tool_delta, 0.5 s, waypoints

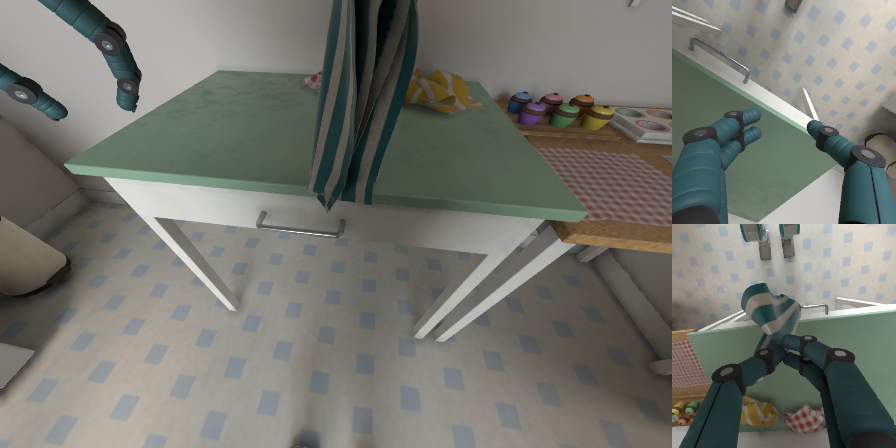R 7 -29 245, 2 100 0, -98 2 21, 0, tips 0 -6 144, 12 6 144, -12 5 146. L -262 88 256, 1 99 10, -92 5 -38, 50, tips 0 34 146, 12 -33 147, -12 -33 147. Base. Head 9 49. Camera 1042, 0 75 66, 100 0 0

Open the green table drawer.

R507453493500500500500t500518490i500489495m500484492 L522479537523496471492t500496500i500502500m500503500 B501500500
